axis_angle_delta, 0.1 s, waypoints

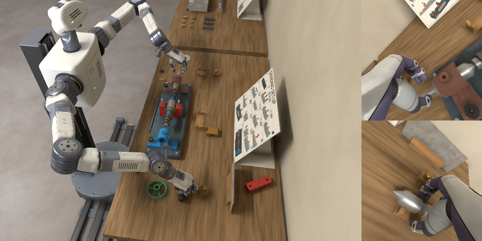R 614 -418 31, 0 0 -100, 100 0 0, 50, tips 15 15 125, 24 79 126, 6 79 125, -10 40 66, -22 39 60. L 492 250 137, 0 5 -100, -100 1 0, 30, tips 15 -24 124, 24 -70 125, 6 -69 125, -10 -40 66, -21 -39 59. Base. Camera 691 -1041 1145, -10 67 -74, 99 14 0

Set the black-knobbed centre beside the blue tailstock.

right position: 0.0 0.0 0.0; gripper: 3.7; thumb: 0.0 0.7 0.0; index: 0.0 -0.6 0.0; middle: 0.0 -0.5 0.0; ring: 0.0 0.0 0.0; little: 0.0 0.0 0.0
left position: 0.0 0.0 -0.1; rotation: -0.21 -0.26 0.94 0.3; gripper: 3.1; thumb: 0.0 0.0 0.0; index: 0.0 0.0 0.0; middle: 0.0 0.0 0.0; ring: 0.0 0.0 0.0; little: 0.0 0.0 0.0
base: 0.0 0.0 0.0
